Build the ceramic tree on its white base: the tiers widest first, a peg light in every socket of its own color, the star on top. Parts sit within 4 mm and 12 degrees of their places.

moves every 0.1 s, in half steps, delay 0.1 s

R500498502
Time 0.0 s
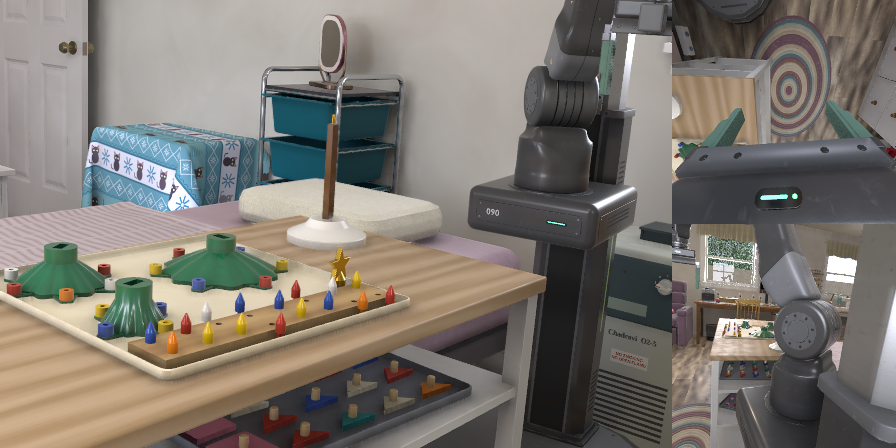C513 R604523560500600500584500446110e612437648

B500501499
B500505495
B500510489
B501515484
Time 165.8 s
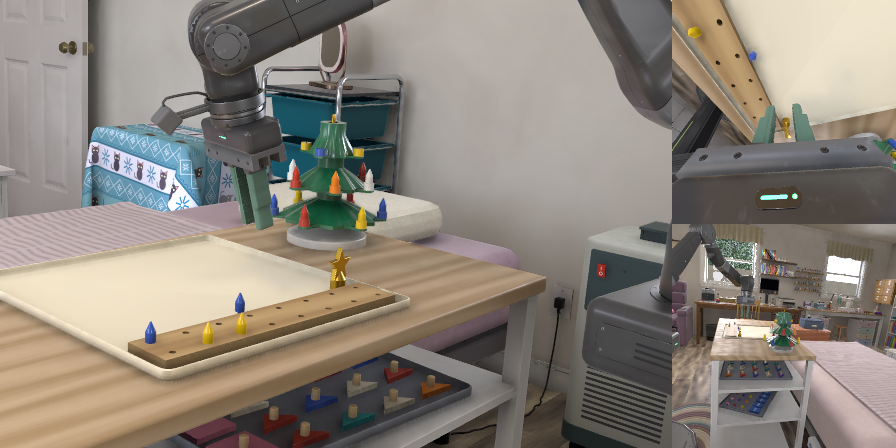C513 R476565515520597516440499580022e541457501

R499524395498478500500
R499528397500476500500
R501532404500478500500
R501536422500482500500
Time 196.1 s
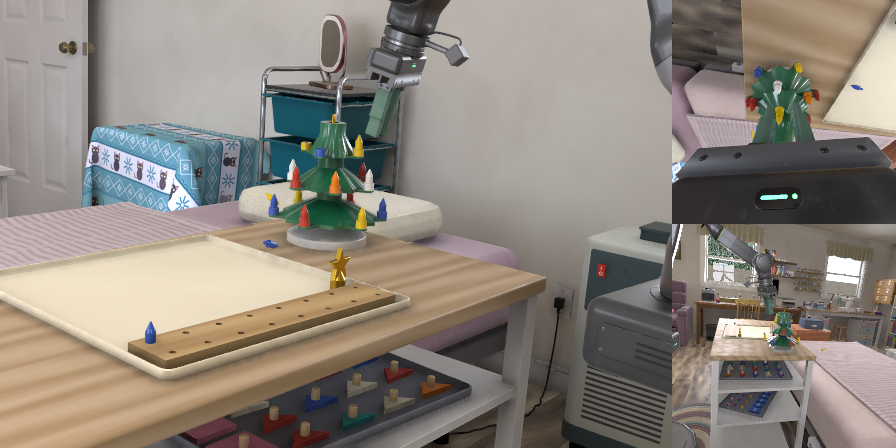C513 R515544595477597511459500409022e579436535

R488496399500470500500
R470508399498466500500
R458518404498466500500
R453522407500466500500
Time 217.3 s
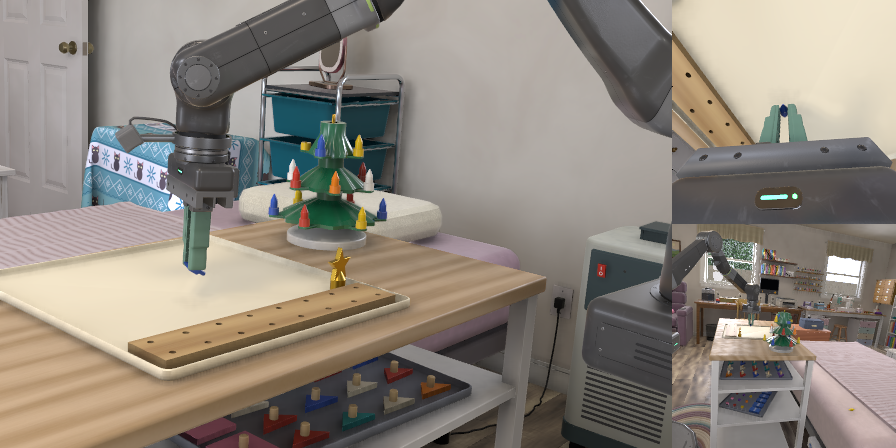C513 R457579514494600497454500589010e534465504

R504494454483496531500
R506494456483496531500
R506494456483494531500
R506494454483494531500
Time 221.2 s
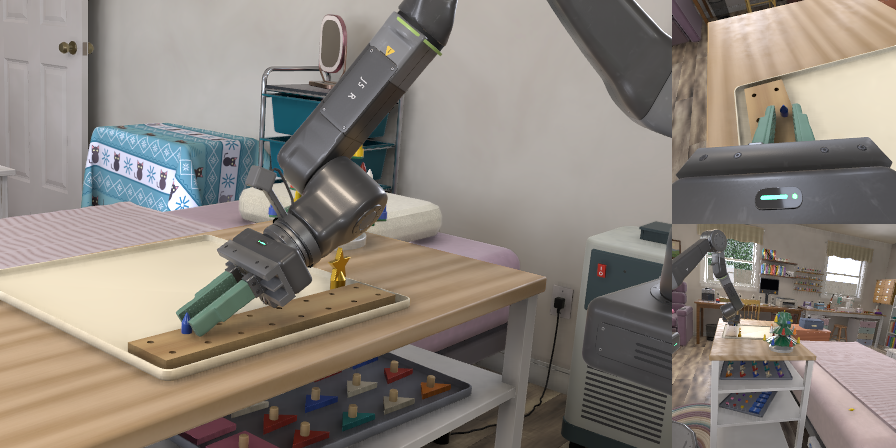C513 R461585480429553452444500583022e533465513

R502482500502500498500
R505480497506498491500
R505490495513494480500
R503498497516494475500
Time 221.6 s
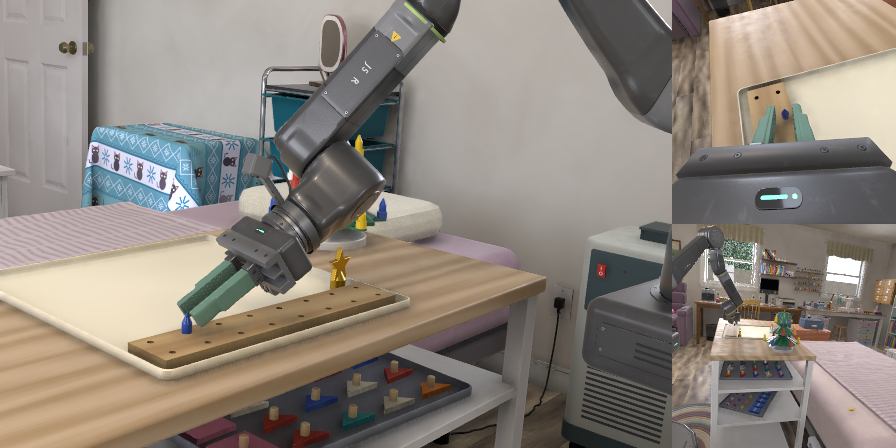C513 R461582479433558453443500582022e536462512

R500498500518496473500
R500498500521496472500
R500498500523496472500
R500498498523496472500
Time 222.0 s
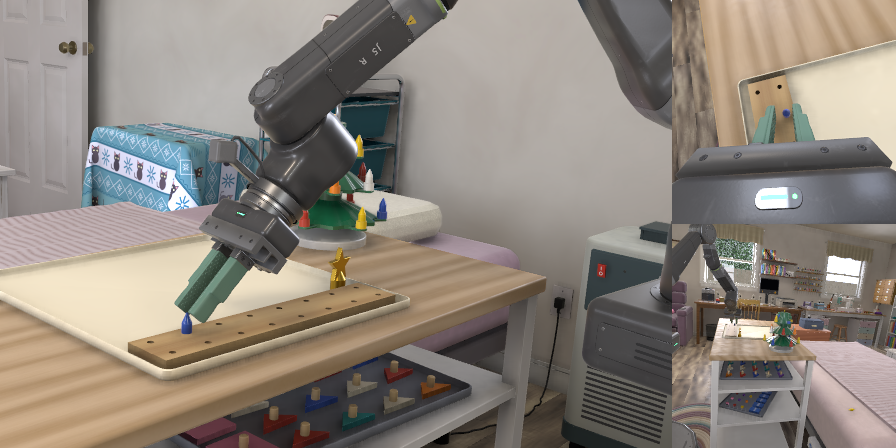C513 R461581479449576460439501579022e541457502

R502498498523496472500
R504500501525496473500
R503500503525496473500
R502498502522496474500
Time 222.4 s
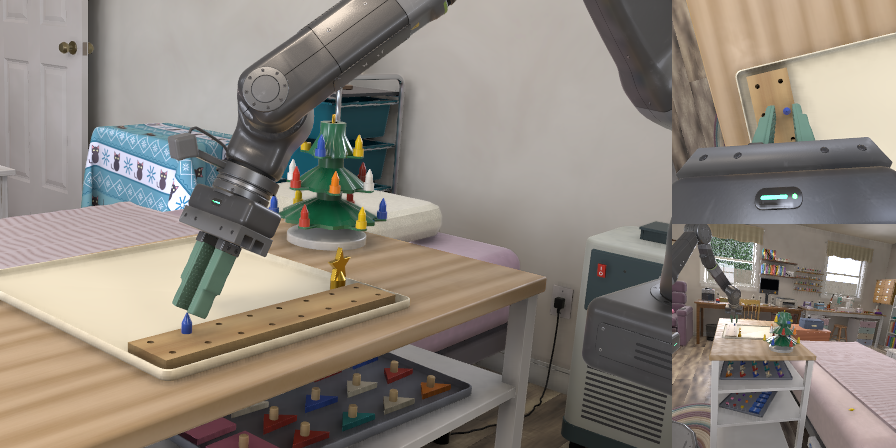C513 R461581479468591473436500577022e542457494

R502496502522494474500
R503496503524494475500
R503496503524496475500
R503496503524496475500
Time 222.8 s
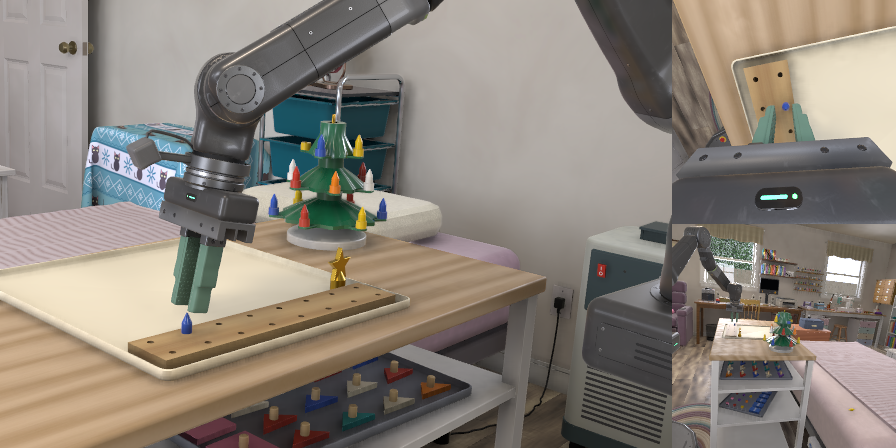C513 R461580479488599489433500575022e539461489

R503496503525494473500
R502494502524494475500
R502494502522496476500
R504496501519496480500
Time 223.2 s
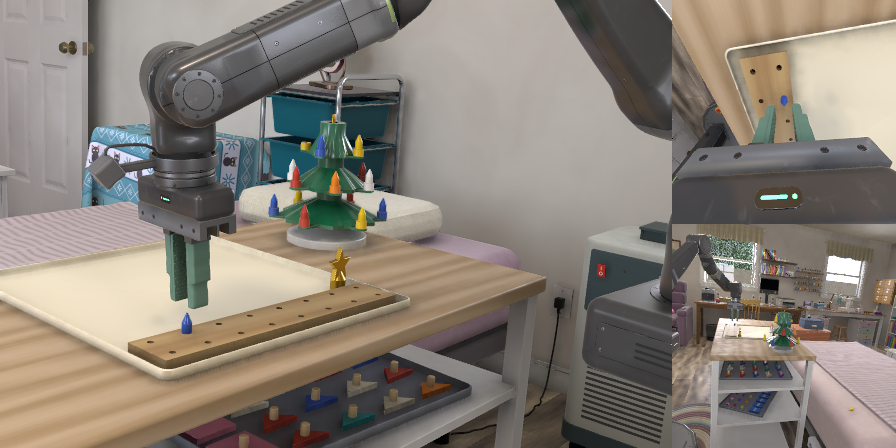C513 R461578480507599507431500572022e535468484

R504498501516496485500
R502498502510498490500
hold
hold
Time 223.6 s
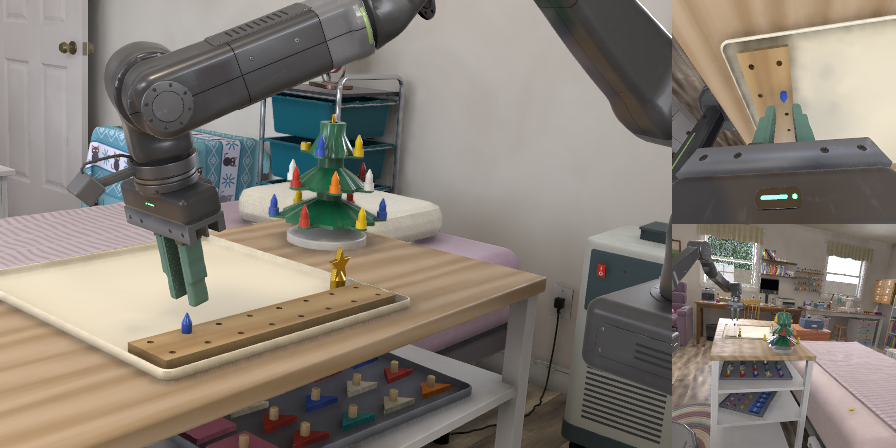C513 R461577480517597518429500571022e531475480

hold
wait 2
R502504500
hold
hold
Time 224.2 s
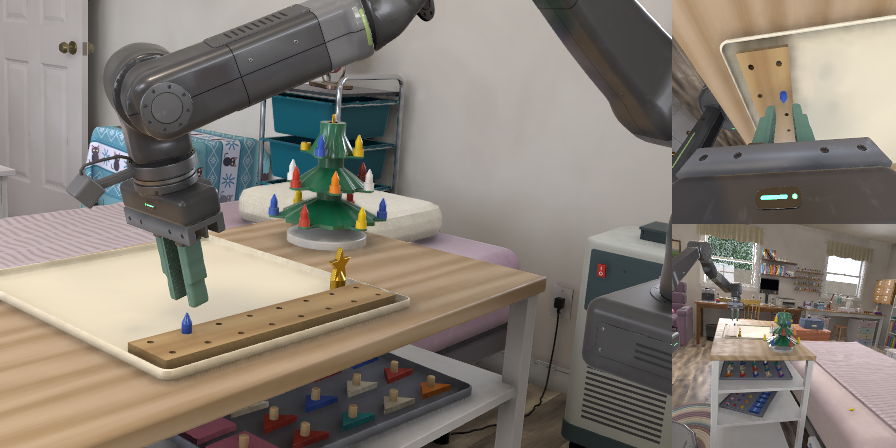C513 R461578480517597518429500571022e531475480

hold
R500512498
R500524498
R500528498
R502524500
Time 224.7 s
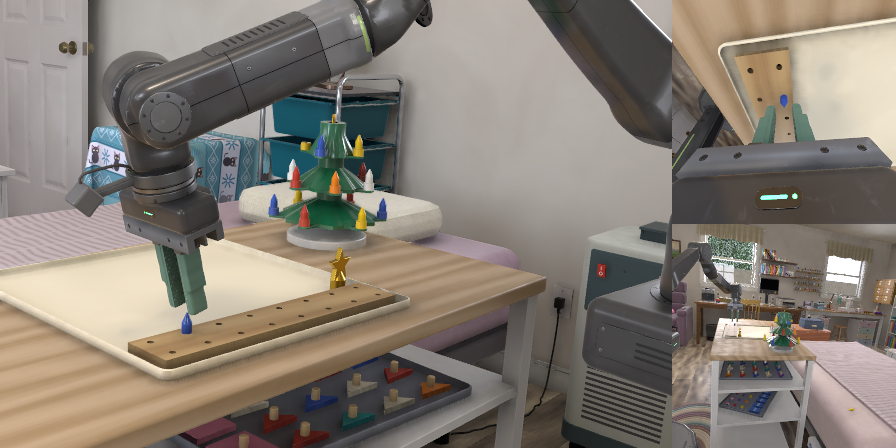C513 R461580480517597518429500571022e530477480

R502518500
R502514500500500500497
R502508500500500500496
R502504500
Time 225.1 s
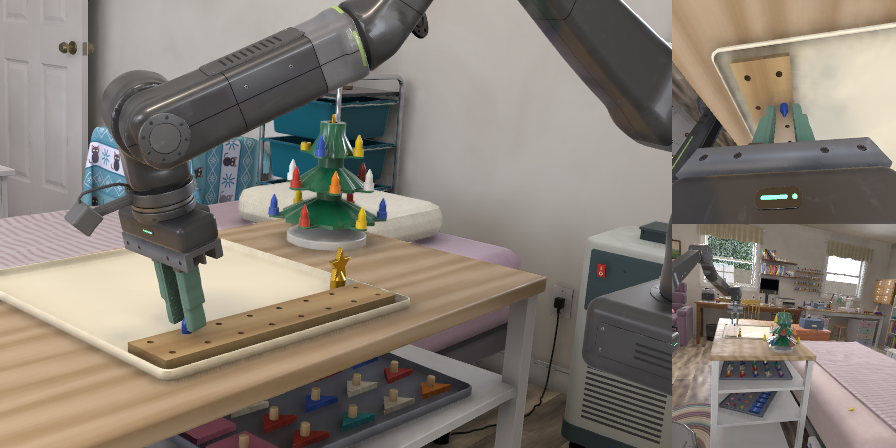C513 R461585480518597518429500571022e528479479

hold
R502500500500500500497
hold
R502500500500500500497
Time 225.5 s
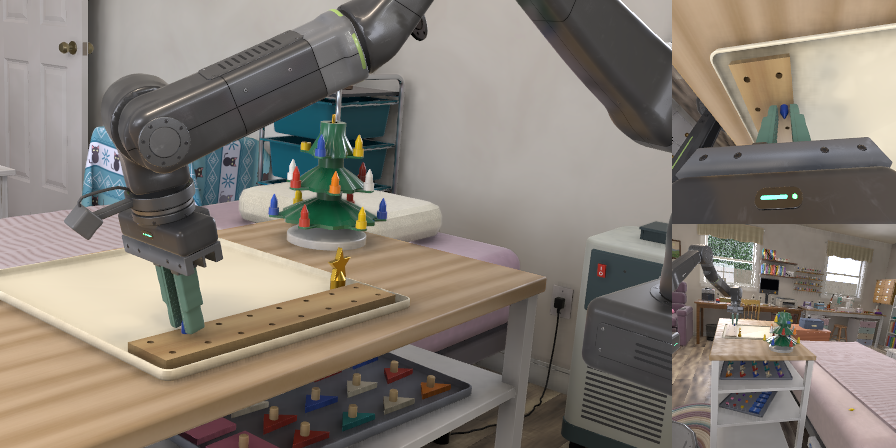C513 R461585480518597518429500571015e528480479

hold
R502502500500500500497
hold
hold
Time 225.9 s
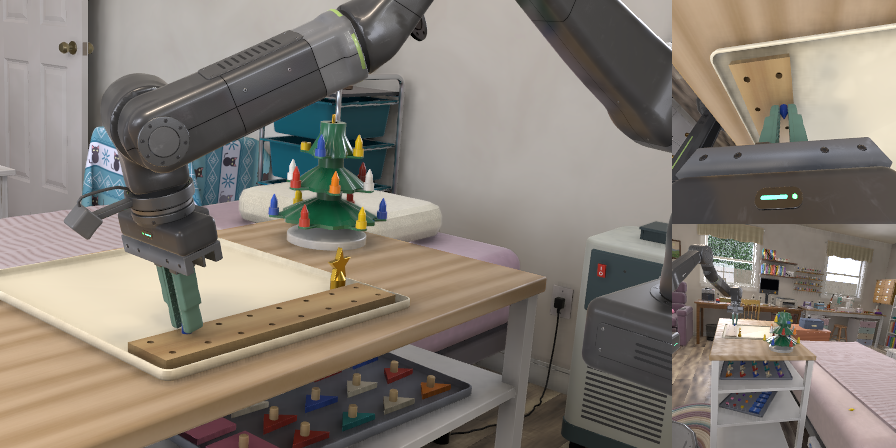C513 R461585480518597518429500571010e528480479

R502480500
R505458505500496500500
R511442523500484502500
R517440541500474500500
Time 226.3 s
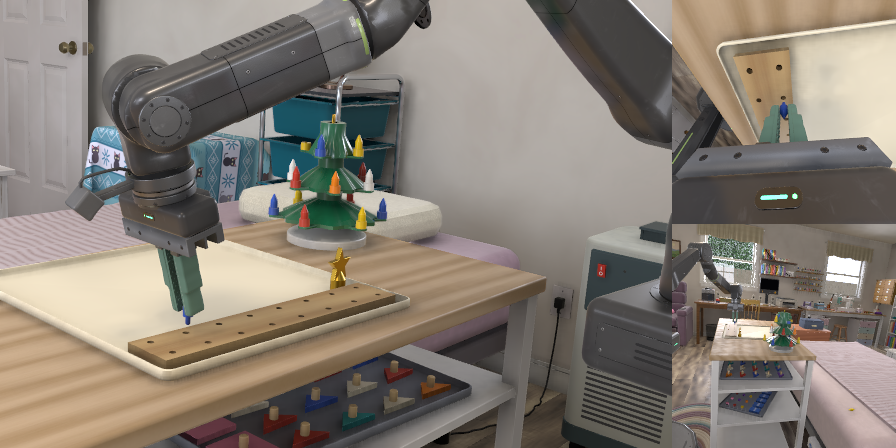C513 R461579481517597518427500568010e530477480

R521446550500466500500
R522460554500462500500
R522470554500464500500
R522474554500464500500
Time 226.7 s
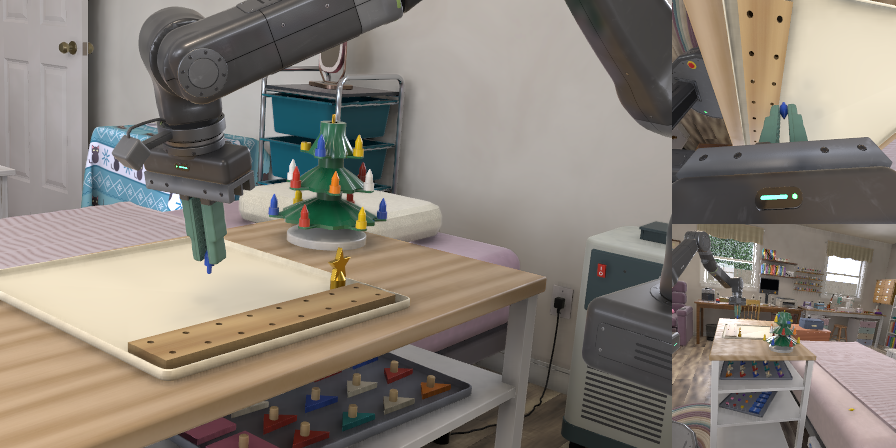C513 R465568492512597522412500547010e537465485

R522478554500462500500
R522480554502462500500
R521482552500464500500
R521482552500464500500
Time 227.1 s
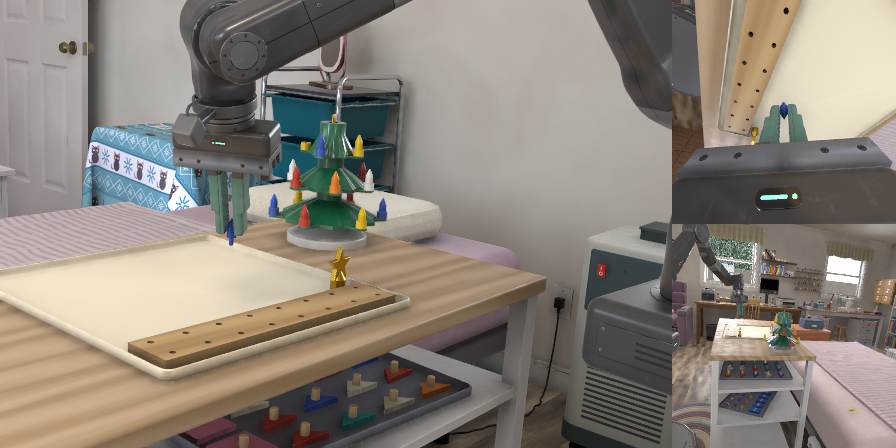C513 R470563504505597524402500520010e543457491

R522484554500462500500
R522486554500462500500
R523486552502464500500
R521484552502464500500
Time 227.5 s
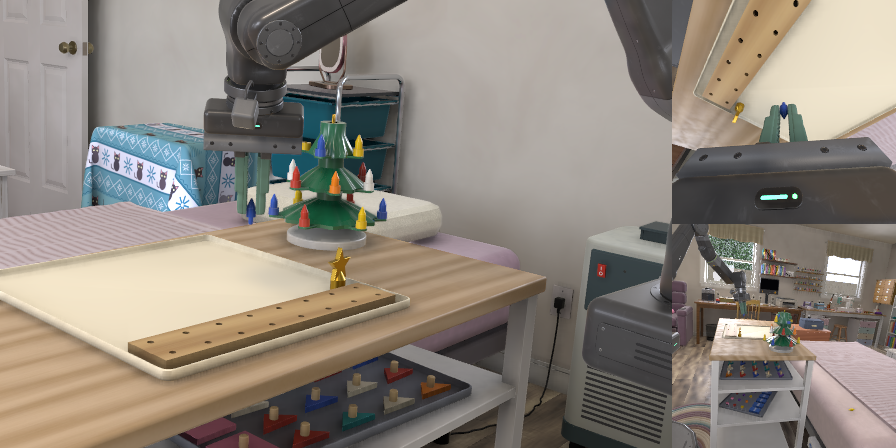C513 R474560516498597524400500491010e549450497

R521484552500464500500
R523484552500464500500
R523484552500462500500
R523484552500462500500
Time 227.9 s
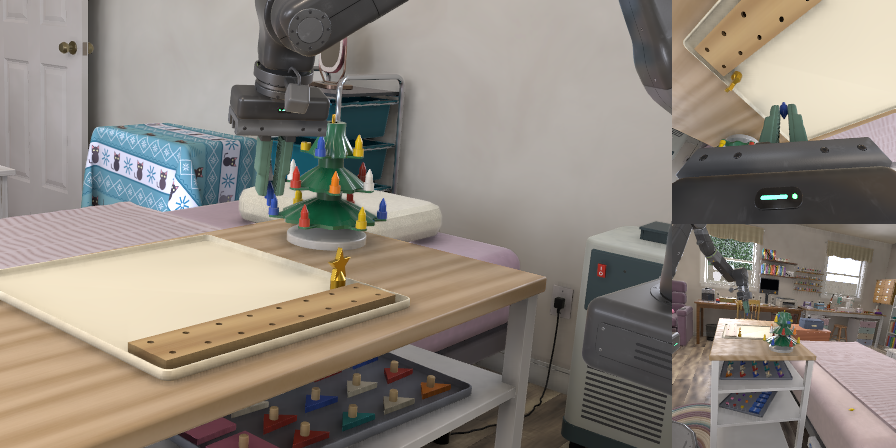C513 R479556528491597523407500464010e556445504

R523486552500464500500
R523486552500464500500
R523486550502462500500
R521484550502462500500
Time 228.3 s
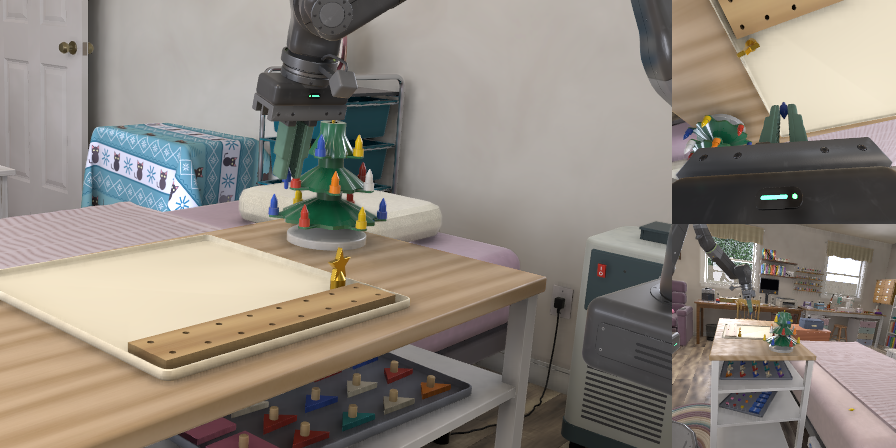C513 R483552539485597519421500439010e562440510

R523484550500464498500
R523484552500464498500
R523484552500462500500
R523484550500462500500
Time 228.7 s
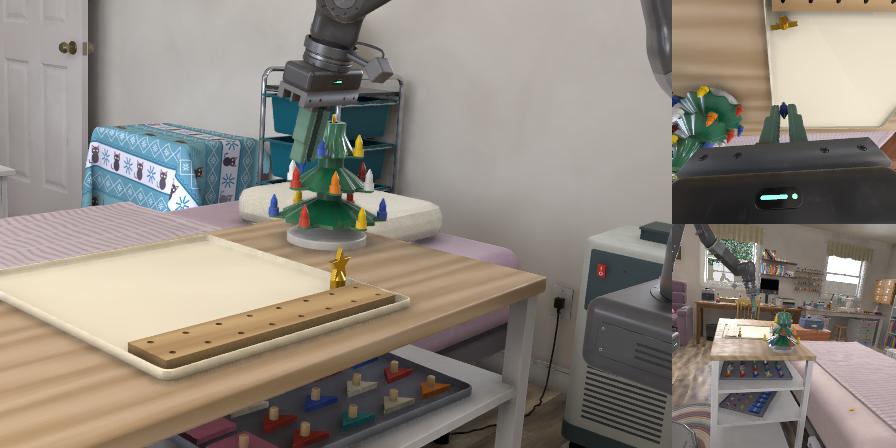C513 R488549551480597515442500419010e568437515

R523486550500462500500
R523486550500462500500
R525484551500462500500
R525484551500464500500
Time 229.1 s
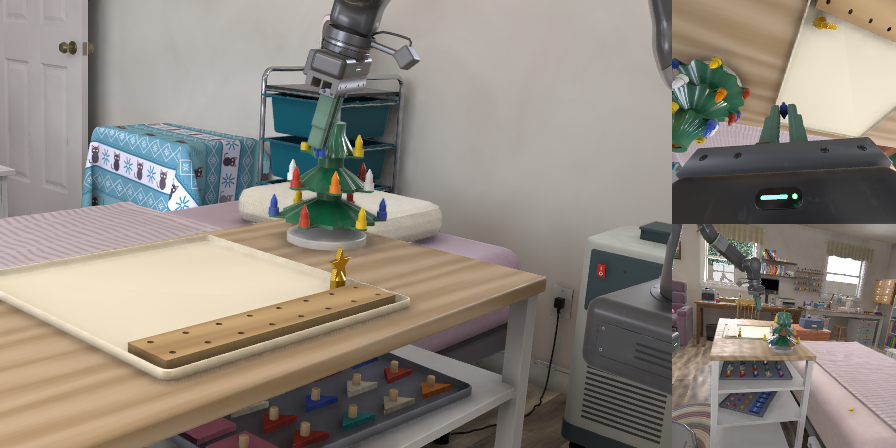C513 R493545562477597508468500405010e573436521

R523486550502464500500
R523486550502462500500
R526484549500462498500
R523484550500462500500
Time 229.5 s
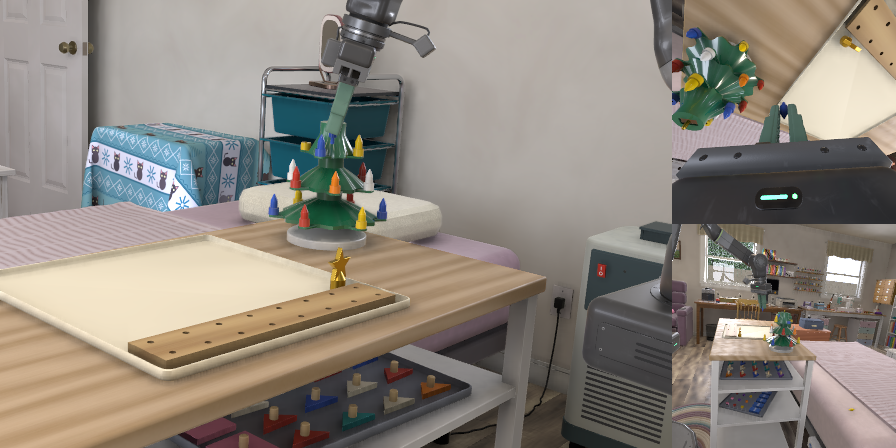C513 R498542573475597501496500400010e576435526

R523486550500462500500
R523488550500462500500
R522488548500462500500
R520488548500462500500
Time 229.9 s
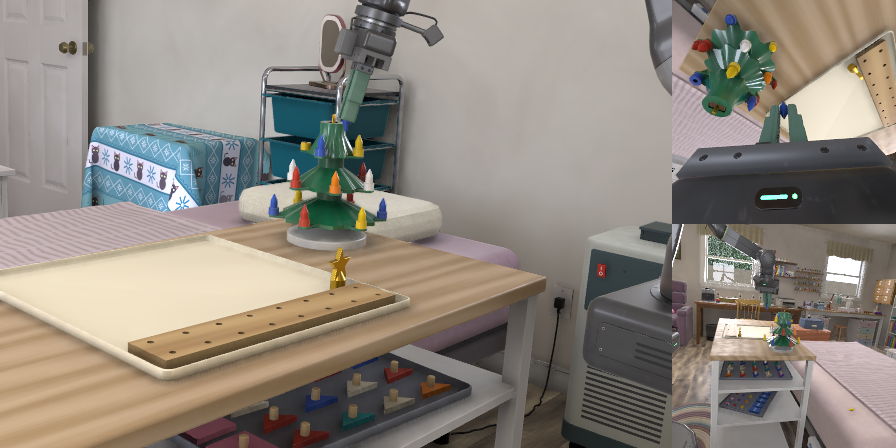C513 R502538585476597494525500403010e576436533

R519488550500464500500
R517490551502464500500
R515490551502462500500
R516492549500462500500
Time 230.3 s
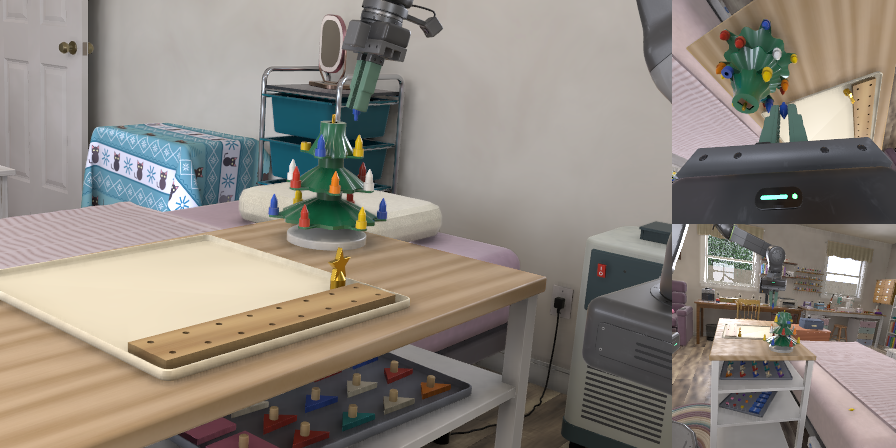C513 R506536596478597487551500414010e575439540

R511496550500464500500
R505500550500464500500
R497504551500462498500
R491510549500462500500
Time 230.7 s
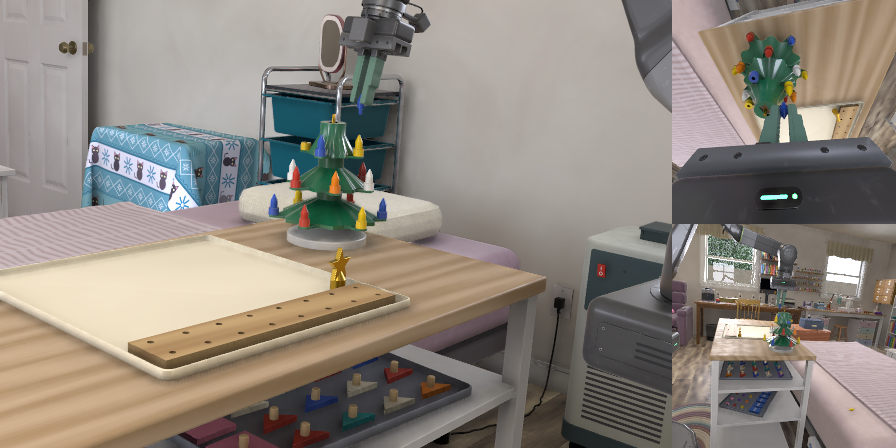C513 R507535608483597481574500432010e572444549

R483520545502464500500
R481528537502466500500
R483536521500476500500
R487538505500488500500
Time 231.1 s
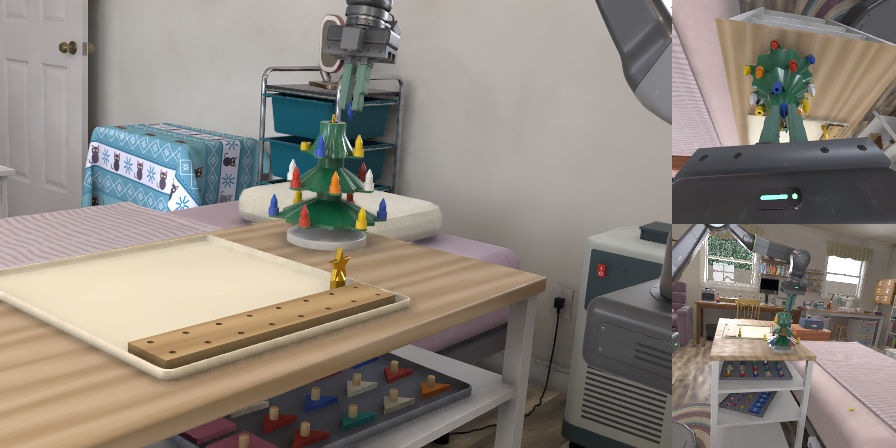C513 R503540617489597478589500454010e564453558

R495524497500494500500
hold
hold
R500502498
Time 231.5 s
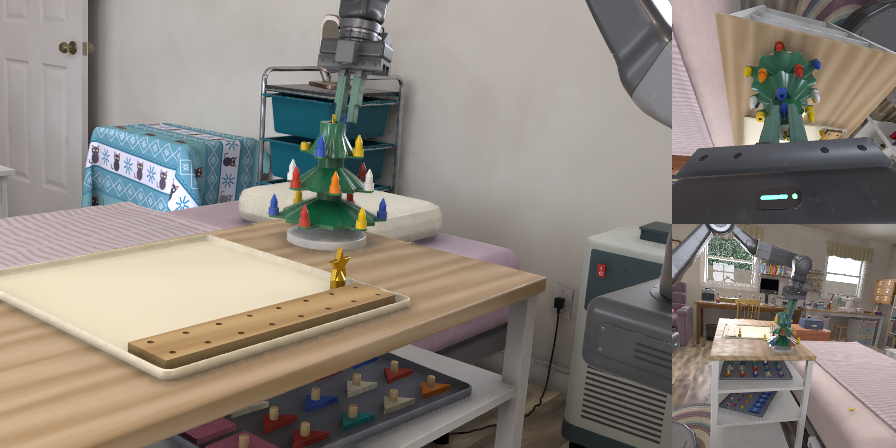C513 R502544617490597477591500458010e561456560

hold
hold
hold
R500500498
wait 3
R502512500
R502520502
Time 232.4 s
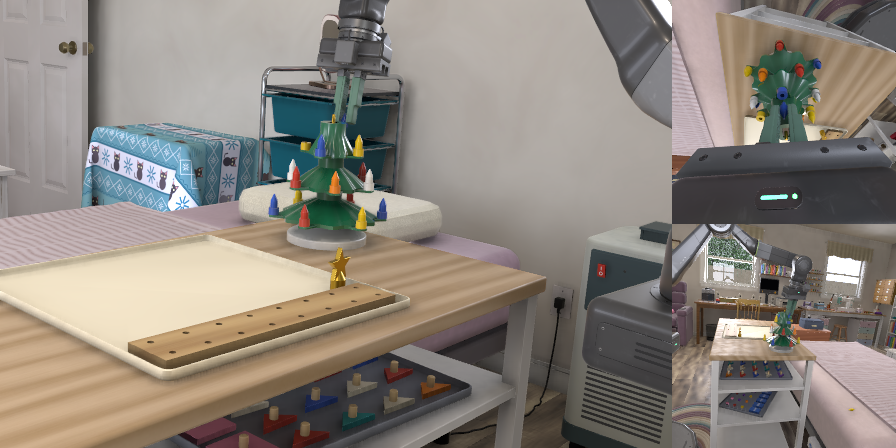C513 R502544617490597477591500458010e561456560

R502518502
R502510500
R502506498
R502506498
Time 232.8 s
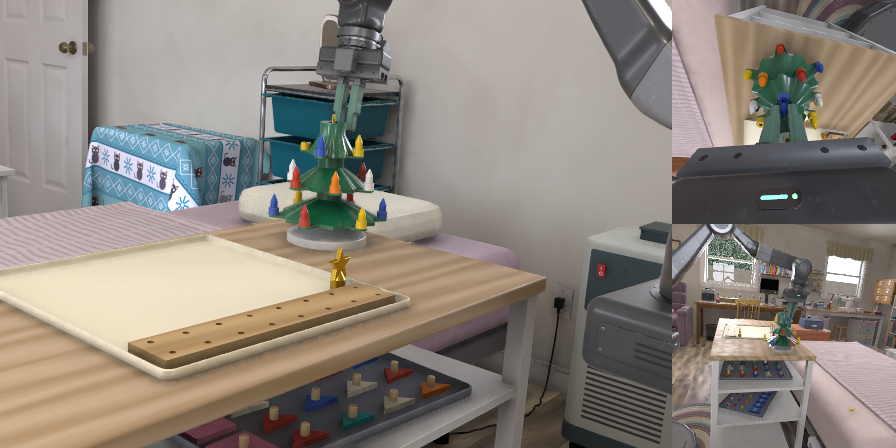C513 R502547618490597477591500458010e560458561

R500506498
R500506498
R502506498
R502506498
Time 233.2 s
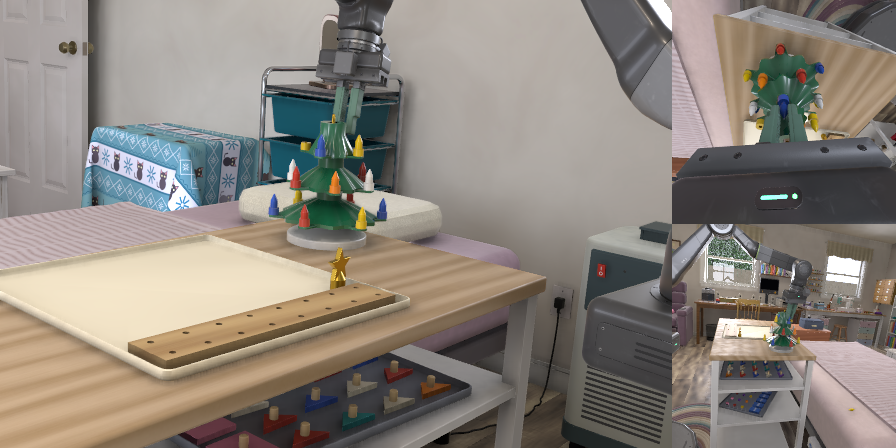C513 R502548617490597477591499458010e560458561

R500506500
R500506500
R502506498
R502506498
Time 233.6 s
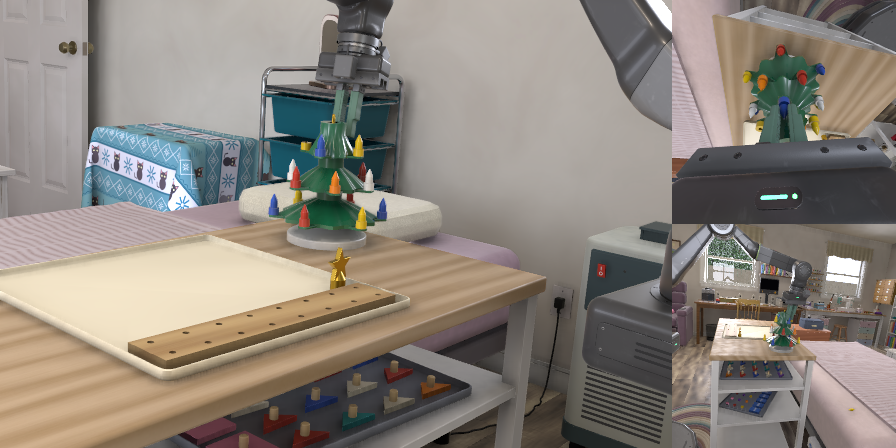C513 R502550618490597477591500458010e560458562

hold
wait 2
R502500498500500500512
hold
hold
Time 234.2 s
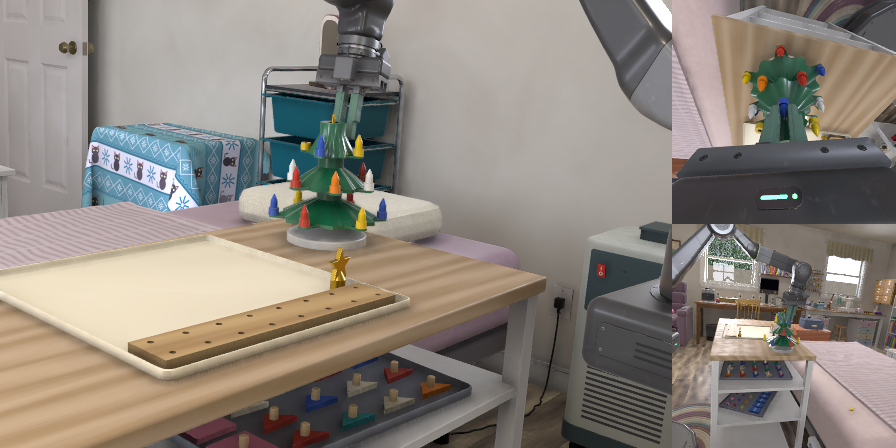C513 R502550618490597477591499458010e560459562

hold
hold
hold
R505496505
R512490519
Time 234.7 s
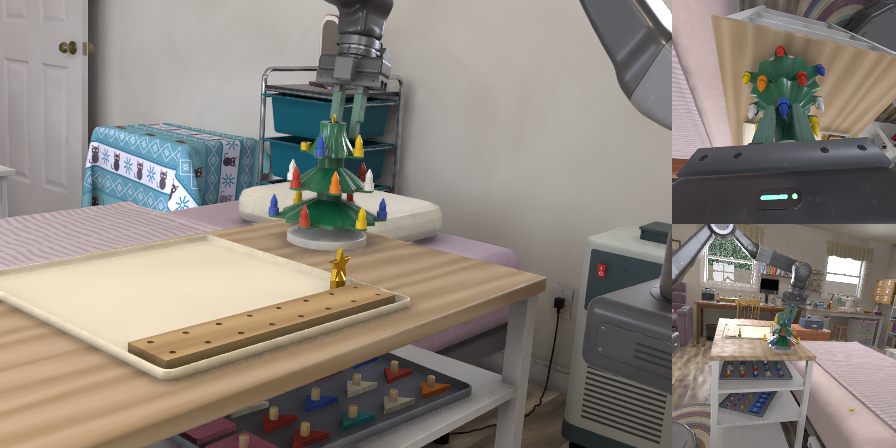C513 R502550618490597477591499458022e560458562

R517484533
R520480539
R519484541500506500500
R517494543500516500500
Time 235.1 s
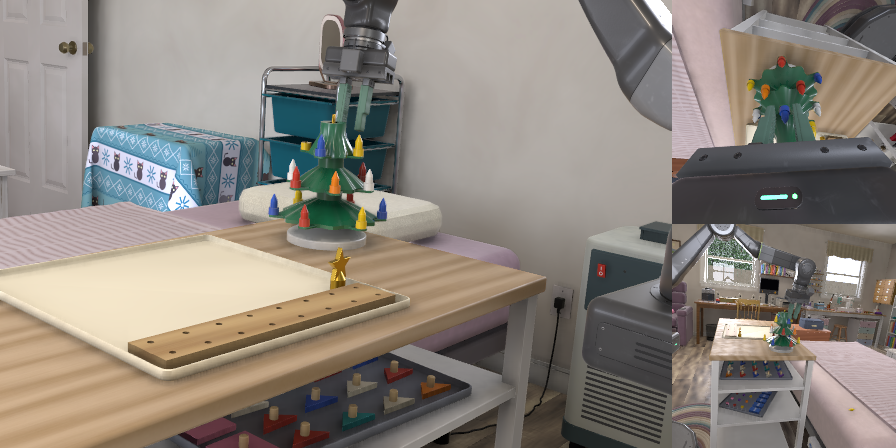C513 R505547624490597477591500458022e561460565

R511504541502526502500
R508514539502532500500
R506518538500536500500
R504522536500538500500
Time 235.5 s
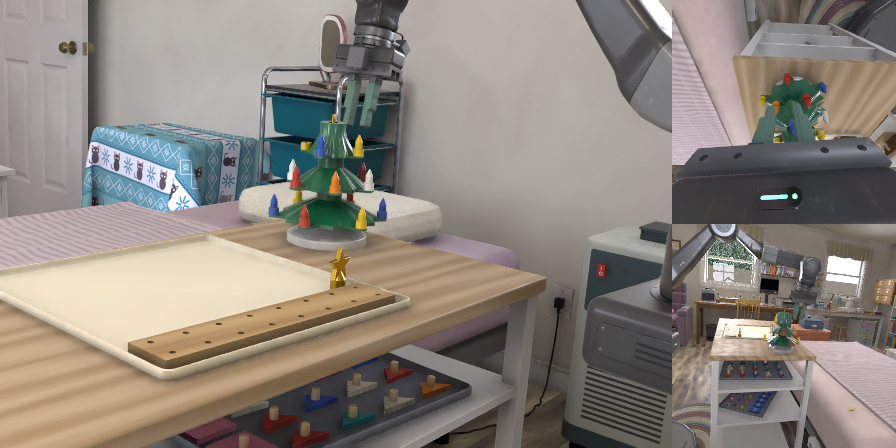C513 R507546633486597479584500445022e563462570

R505522534500538500500
R503522531500538500500
R503522531502536500500
R503522531502536500500
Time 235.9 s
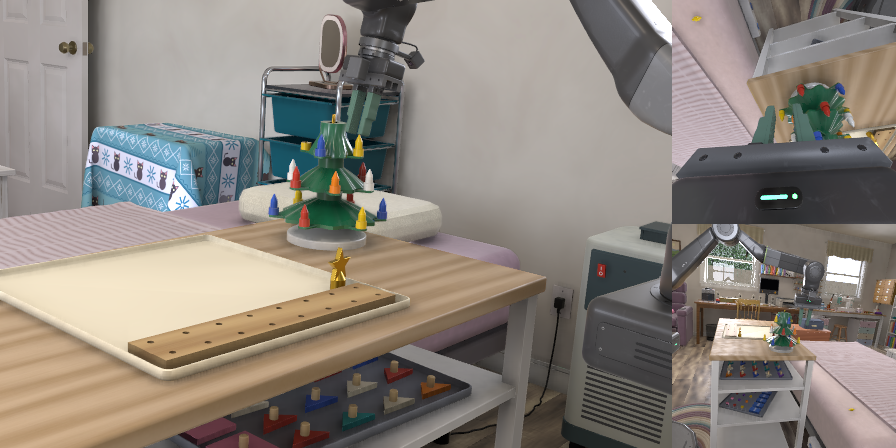C513 R508552642481597484562499421022e563466574

R504524530500538500500
R504524530500538500500
R503524531502536500500
R504524530502536500500
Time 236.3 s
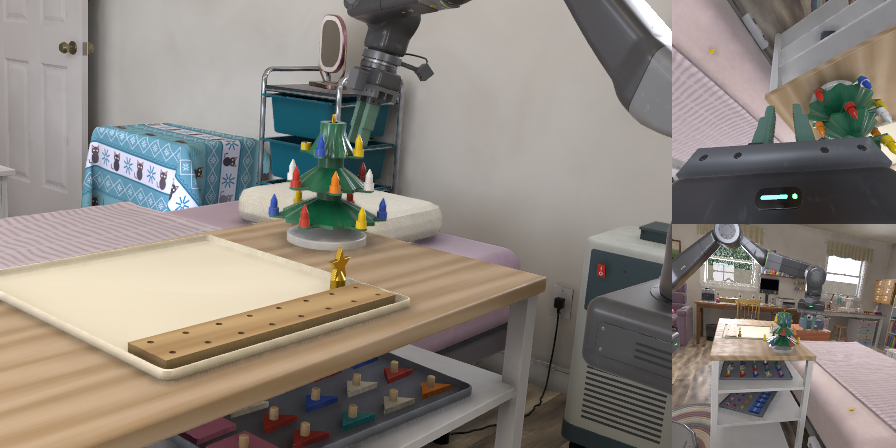C513 R508557649477597491537500407022e563469577

R504524530500538500500
R504524530500538500500
R503524531500536500500
R504524530500536500500
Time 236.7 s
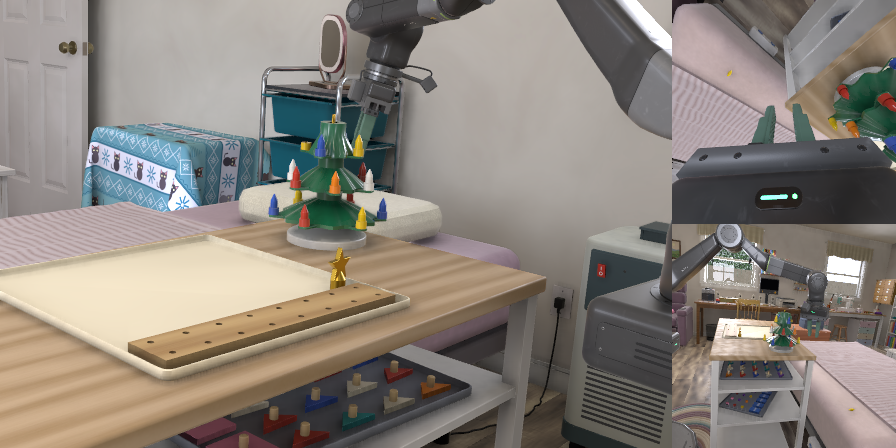C513 R509562656476597498508500400022e563472580

R504524530502538500500
R504522530502538500500
R504524530500536500500
R504524530500536500500
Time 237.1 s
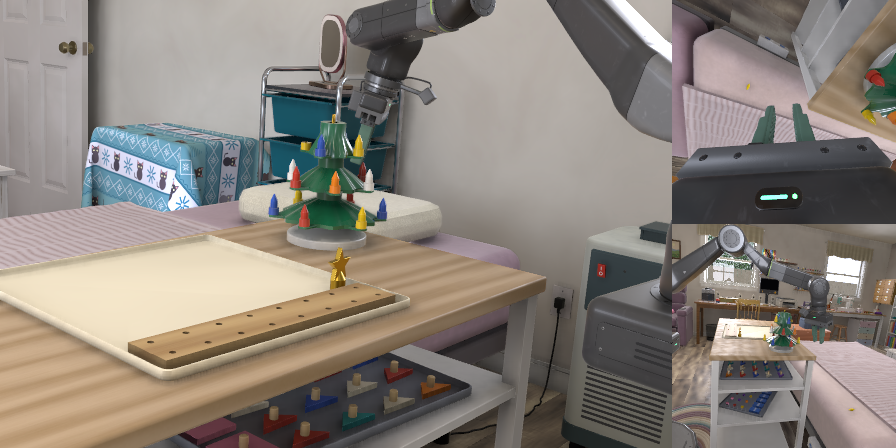C513 R510567663476597505480500402022e562476583

R504522530502536500500
R506524528502536500500
R504520526500530500500
R504514517500522500500
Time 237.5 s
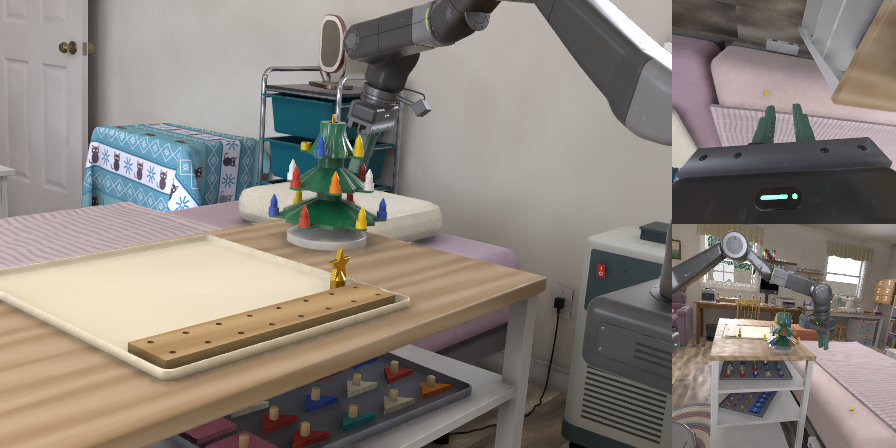C513 R510572670478597512453500412022e561481585

R504508509502514500500
R502504502
R500502500500502500500
hold
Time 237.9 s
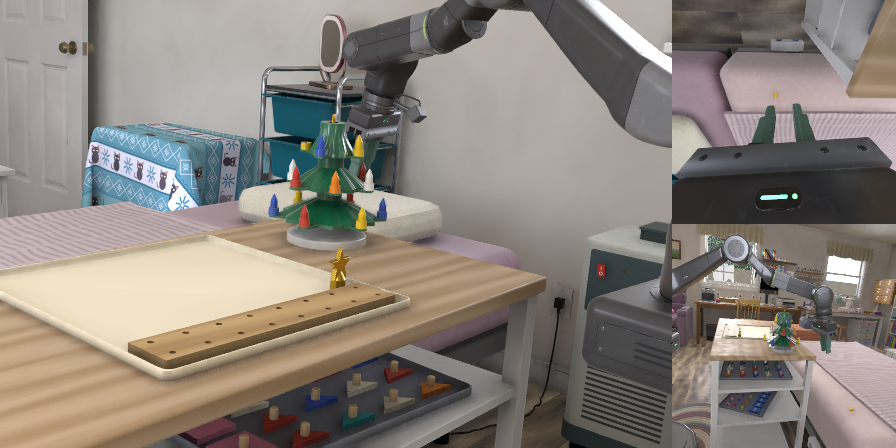C513 R511574673479597514443500418022e560484587

hold
B501496500
B502486500
B504471500
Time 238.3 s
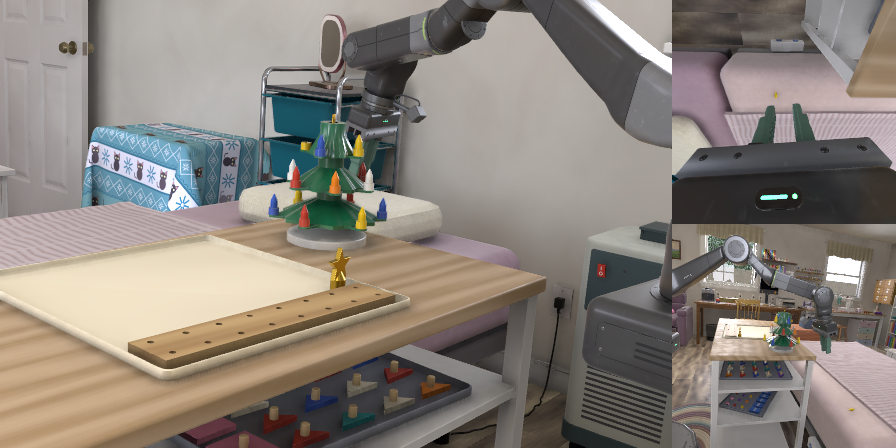C513 R511574673480597514443500418022e560484587

B506457500
B508448500
B508445499
R498500498 B508446499
